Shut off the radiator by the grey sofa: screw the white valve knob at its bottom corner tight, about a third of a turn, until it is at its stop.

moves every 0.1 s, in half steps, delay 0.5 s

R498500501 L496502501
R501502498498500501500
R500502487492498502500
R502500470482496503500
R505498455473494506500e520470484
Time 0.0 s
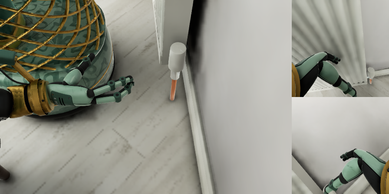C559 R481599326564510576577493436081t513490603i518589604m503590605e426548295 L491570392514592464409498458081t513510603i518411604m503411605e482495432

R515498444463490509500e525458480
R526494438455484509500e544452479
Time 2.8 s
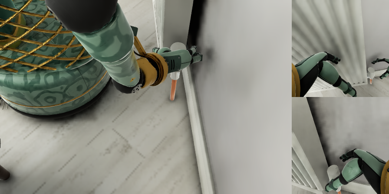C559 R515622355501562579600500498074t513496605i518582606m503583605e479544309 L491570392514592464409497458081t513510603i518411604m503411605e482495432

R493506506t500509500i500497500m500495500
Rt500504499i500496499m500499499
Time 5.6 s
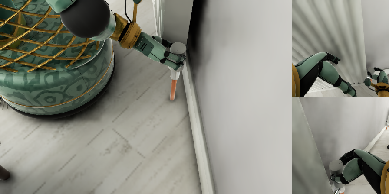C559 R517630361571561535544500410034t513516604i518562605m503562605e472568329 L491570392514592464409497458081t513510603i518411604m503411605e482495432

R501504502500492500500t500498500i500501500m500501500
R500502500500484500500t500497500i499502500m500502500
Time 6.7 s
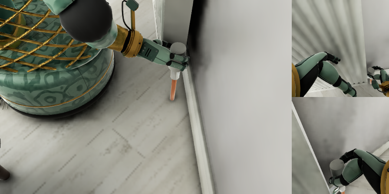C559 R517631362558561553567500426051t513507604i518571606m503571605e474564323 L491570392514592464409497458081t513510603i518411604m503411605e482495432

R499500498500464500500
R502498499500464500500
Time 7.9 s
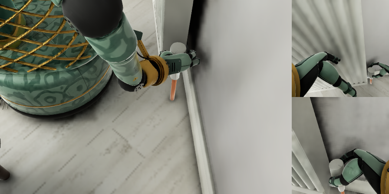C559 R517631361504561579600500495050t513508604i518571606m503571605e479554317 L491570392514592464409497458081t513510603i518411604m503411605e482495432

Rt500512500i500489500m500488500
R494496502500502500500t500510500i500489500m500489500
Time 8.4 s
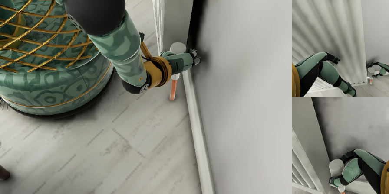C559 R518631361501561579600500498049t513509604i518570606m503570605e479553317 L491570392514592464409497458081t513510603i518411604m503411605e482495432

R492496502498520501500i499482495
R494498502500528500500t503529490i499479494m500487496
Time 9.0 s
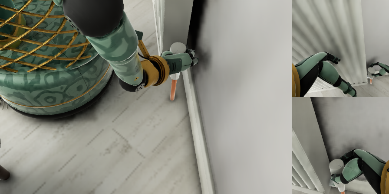C559 R517631361506561579600500492035t512517604i518563606m503564605e479553317 L491570392514592464409497458081t513510603i518411604m503411605e482495432

R494498502500536500500
R494498502500538500500
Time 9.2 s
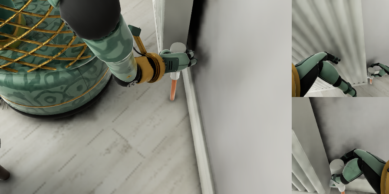C559 R517631361513562578598501482034t511517604i518563605m504564605e478554316 L491570392514592464409497458081t513510603i518411604m503411605e482495432

R492500502500538500500
R492500502500536500500
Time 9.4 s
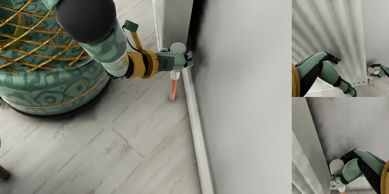C559 R517631361525561575595500468034t512517604i518563605m503563605e476556316 L491570392514592464409497458081t513510603i518411604m503411605e482495432

R495500504500536500500
R495500504500536500500
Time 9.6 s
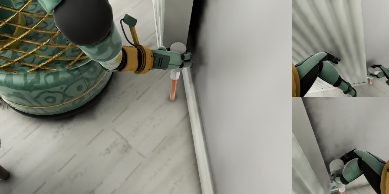C559 R517631361535561571589500455034t512516604i518562605m503563605e475558316 L491570392514592464409497458081t513510603i518411604m503411605e482495432

R495500504500536500500
R495500504500536500500
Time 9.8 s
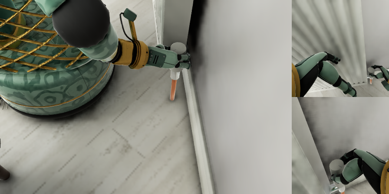C559 R517631361545562565582500443034t512516604i518562605m503563605e474560318 L491570392514592464409497458081t513510603i518411604m503411605e482495432

R495498504500534500500
R497498503500528500500
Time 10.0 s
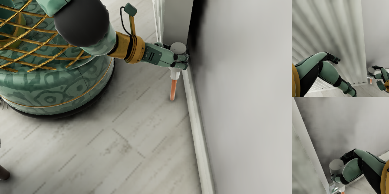C559 R517631361554562558573500431034t513516604i518562605m503563605e473562320 L491570392514592464409497458081t513510603i518411604m503411605e482495432

R497500503500520500500
hold
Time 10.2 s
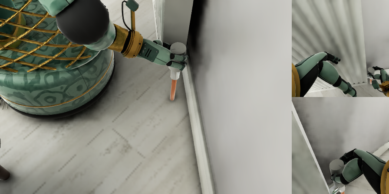C559 R517631361561562549562500422034t513516604i518562605m503563605e473565323 L491570392514592464409497458081t513510603i518411604m503411605e482495432

hold
R496500499t504523494i499485497m500491498
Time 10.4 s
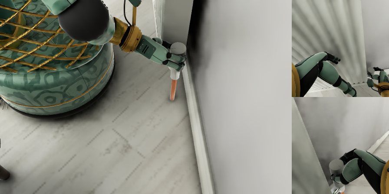C559 R517631361568562540550500414034t513516604i518562605m503562605e472567327 L491570392514592464409497458081t513510603i518411604m503411605e482495432

Rt501508499i500495499m500497499
R496498499t500499500i500501500m500501500
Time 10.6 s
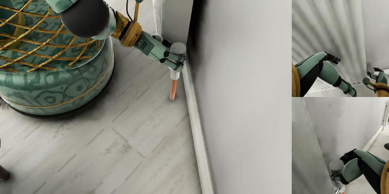C559 R517631362572562532541500409034t512516604i518562605m503563605e472568331 L491570392514592464409497458081t513510603i518411604m503411605e482495432

R493496498t500498500i500502500m500502500
R488492495t500497500i500503500m500503500
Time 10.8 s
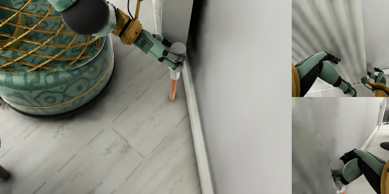C559 R517631362573562529537500407034t511516604i518562605m503563605e472569332 L491570392514592464409497458081t513510603i518411604m503411605e482495432

R481486493t500496500i500503500m500504500
R470474490t501492500i499507500m500506500
R460462485t501494500i499505499e494494473
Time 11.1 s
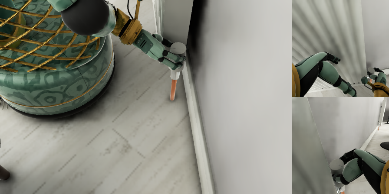C559 R517631362573562530537501407035t512516604i519563606m503564606e472569332 L491570392514592464409497458081t513510603i518411604m503411605e482495432

R456458484
R456456484
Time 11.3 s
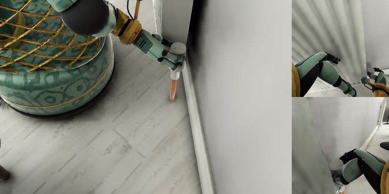C559 R516631362573562529537501407038t511514604i519565606m503565606e472569331 L491570392514592464409497458081t513510603i518411604m503411605e482495432

R456456484
R458456485
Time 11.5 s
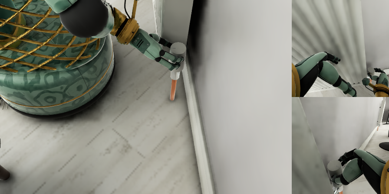C559 R515629361573562529537501407041t511513604i519566606m503567606e471568330 L491570392514592464409497458081t513510603i518411604m503411605e482495432

R463462488
R470470490
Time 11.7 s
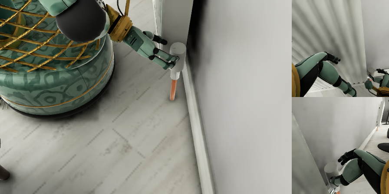C559 R510625359573562529537501407050t512508604i518571606m503571606e470567326 L491570392514592464409497458081t513510603i518411604m503411605e482495432

R482484495
hold
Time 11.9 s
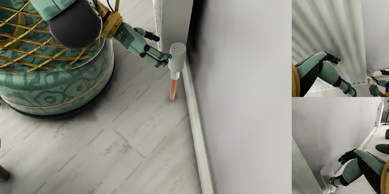C559 R505620357573562529537501407052t512507604i518571605m503572606e469566322 L491570392514592464409497458081t513510603i518411604m503411605e482495432

hold
hold
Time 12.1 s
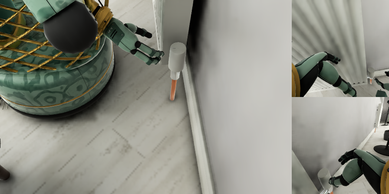C559 R501615355573562529537501407052t512507604i518571605m503572606e469565319 L491570392514592464409497458081t513510603i518411604m503411605e482495432

R498500501
hold
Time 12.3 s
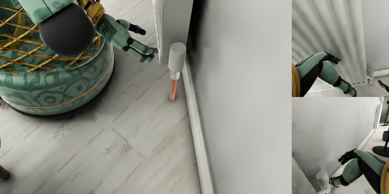C559 R498611354573562529537501407052t512507604i518571605m503572606e468564317 L491570392514592464409497458081t513510603i518411604m503411605e482495432

hold
hold
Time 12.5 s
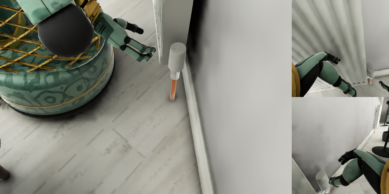C559 R497611354573562529537501407052t512507604i518571605m503572606e468564317 L491570392514592464409497458081t513510603i518411604m503411605e482495432

hold
hold
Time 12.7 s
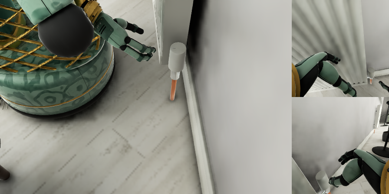C559 R497611354573562529537501407052t512507604i518571605m503572606e468564317 L491570392514592464409497458081t513510603i518411604m503411605e482495432

hold
hold
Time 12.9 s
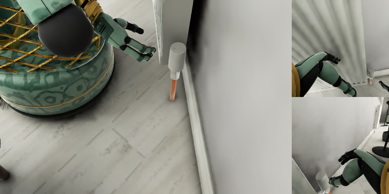C559 R497611354573562529537501407052t512507604i518571605m503572606e468564317 L491570392514592464409497458081t513510603i518411604m503411605e482495432

hold
hold
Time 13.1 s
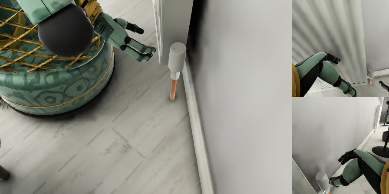C559 R497611354573562529537501407052t512507604i518571605m503572606e468564317 L491570392514592464409497458081t513510603i518411604m503411605e482495432

done
